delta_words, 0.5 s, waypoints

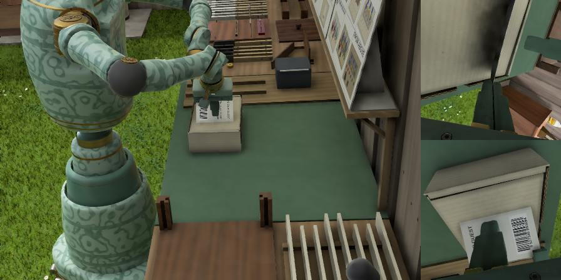R -42 840 1574, 2 93 38, -100 -1 6, 0. L -98 837 1656, -4 68 -73, -5 -73 -68, 0. Base. Camera 1759, -3 51 86, 100 7 0

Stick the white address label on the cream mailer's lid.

R right 1 down 26 away 31 tipnear 1 open 1 L right 1 down 29 away 14 tipnear 5 B500500500
